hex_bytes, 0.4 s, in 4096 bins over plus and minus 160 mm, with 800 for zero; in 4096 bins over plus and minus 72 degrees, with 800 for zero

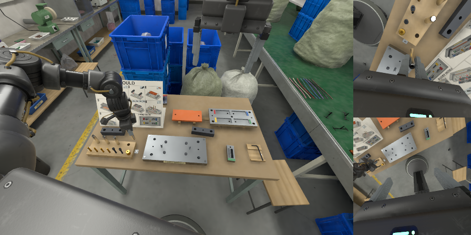R 105 166 315, 0 100 0, 96 0 -29, 110. L -235 597 423, 0 100 0, -27 0 96, 15. Base. Camera 754, 0 75 66, 100 0 0

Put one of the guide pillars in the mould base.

8008008008008008000003896FC7E6800800800FFF800800800
